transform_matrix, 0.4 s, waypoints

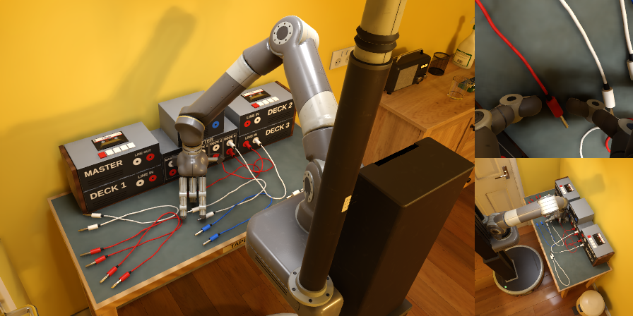R 548 93 7, -6 4 -100, -87 49 7, 31, tips 0 -28 158, 30 125 157, 0 26 160, -30 125 157. Camera -363 570 996, 63 -45 -63, -55 -83 4
matrix: -0.489 -0.870 -0.062 0.548 -0.872 0.487 0.036 0.093 -0.002 0.072 -0.997 0.007; gripper: 0.031; thumb: 0.000 -0.028 0.158; index: 0.030 0.125 0.157; middle: 0.000 0.026 0.160; ring: -0.030 0.125 0.157

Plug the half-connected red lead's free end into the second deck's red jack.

matrix: -0.490 -0.870 -0.060 0.548 -0.872 0.488 0.037 0.093 -0.003 0.070 -0.998 0.006; gripper: 0.020; thumb: 0.000 -0.021 0.158; middle: 0.000 0.021 0.160
